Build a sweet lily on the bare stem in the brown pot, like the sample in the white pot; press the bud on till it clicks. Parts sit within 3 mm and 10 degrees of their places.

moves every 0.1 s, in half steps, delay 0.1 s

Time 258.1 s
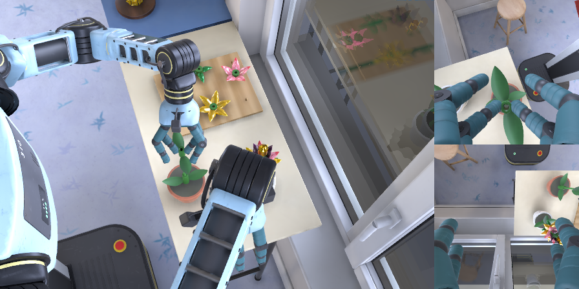C565 R512704306500600500469500595112t519434631i519566631m481566631r481434631e476662239 L484749360498584445400500503042t519529631i519471631m481487630r481513630e427737426

hold
hold
hold
L496502499
L496504499
L496508499
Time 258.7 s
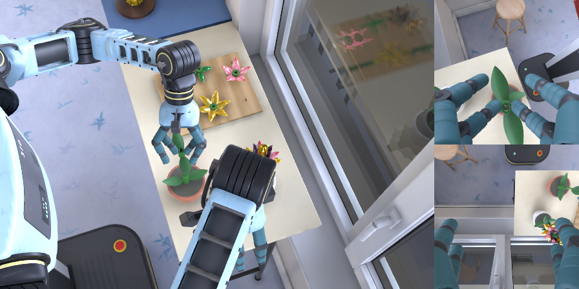C565 R512704306500600500469500595112t519434631i519566631m481566631r481434631e476662239 L484749359498584446400500504042t519529631i519471631m481487630r481513630e427737426

L498510499
L498510499
L498510501
L498510501
L498510501
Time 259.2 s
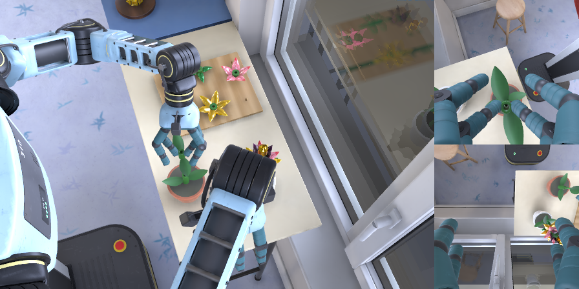C565 R512704306500600500469500595112t519434631i519566631m481566631r481434631e476662239 L484751359498584445400500504042t519529631i519471631m481487630r481513630e426737426

hold
hold
hold
hold
L498516499
L498534499
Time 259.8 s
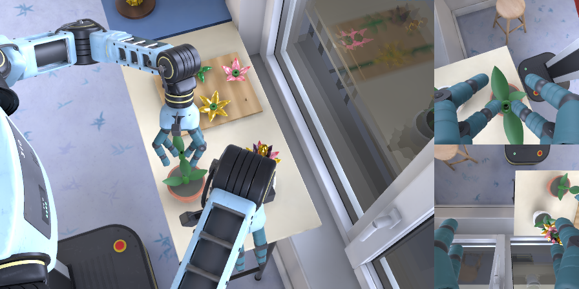C565 R512704306500600500469500595112t519434631i519566631m481566631r481434631e476662239 L484753359498584446400500504042t519529631i519471631m481487630r481513630e426738426

L498556499
L496572499
L496584501
L496590501
L498584501
